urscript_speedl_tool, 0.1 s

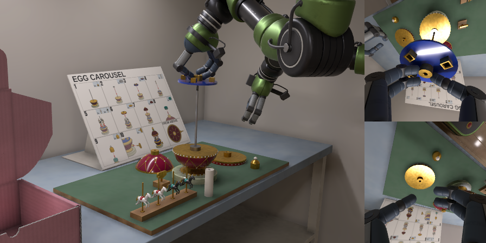R 199 279 1258, -34 94 3, -8 0 -100, 30, tips 0 -24 130, 12 23 131, -12 23 131. L 40 139 1135, -8 90 42, -87 14 -47, 16, tips 0 17 129, 12 -18 131, -12 -14 130. Base. Camera 422, 1 22 98, 100 -3 0

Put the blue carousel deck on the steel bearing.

speedl(in_tool([0.000, 0.000, 0.000, 0.00, 0.00, 0.00]), a=5) # right
rq_move(194) # right
set_thumb([0.000, 0.000, 0.000]) # right
set_index([0.000, 0.000, 0.000]) # right
set_middle([0.000, 0.000, 0.000]) # right
speedl(in_tool([0.017, 0.011, 0.029, 0.00, 0.00, 0.00]), a=5) # left
rq_move(253) # left
set_thumb([0.000, 0.000, 0.000]) # left
set_index([0.000, 0.000, 0.000]) # left
set_middle([0.000, 0.000, 0.000]) # left
set_base([0.000, 0.000, 0.00])
